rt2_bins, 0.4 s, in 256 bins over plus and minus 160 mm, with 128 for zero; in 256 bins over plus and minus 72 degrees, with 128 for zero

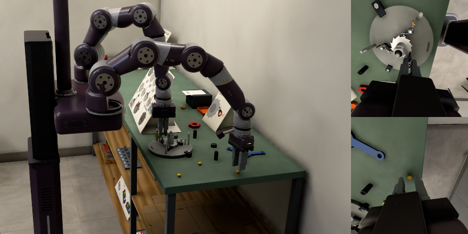R 547 -277 37, 0 1 -100, 16 -99 -1, 30. L 340 29 66, 0 0 -100, -99 16 0, 11. Base. Camera -170 -1611 756, 31 89 -34, 95 -31 4

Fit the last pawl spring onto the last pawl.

0 128 128 128 128 128 128 174 127 128 118 129 127 128 237 128 128 128
